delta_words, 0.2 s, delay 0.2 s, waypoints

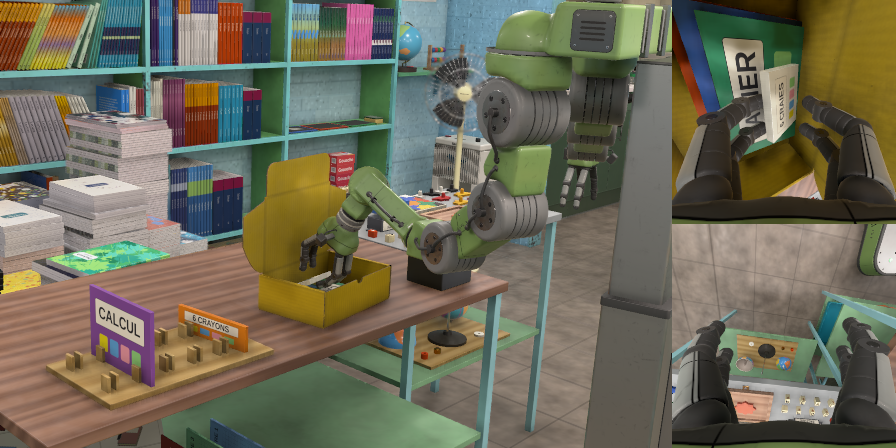R 685 513 2363, 0 100 0, -55 0 -84, 126, tips 18 -74 147, 18 74 147, -18 74 147, -18 -74 147. L -16 610 1913, -41 86 30, -70 -51 50, 39, tips 18 27 147, 18 -27 147, -18 -27 147, -18 27 147. Base. Camera 675, 1 25 97, 100 -4 0

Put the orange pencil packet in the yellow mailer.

R right 0 tipaway 0 L right 2 up 1 near 1 tipnear 3 tipright 4 open 6t500503500i500497500m500496500r500503500 B500500500
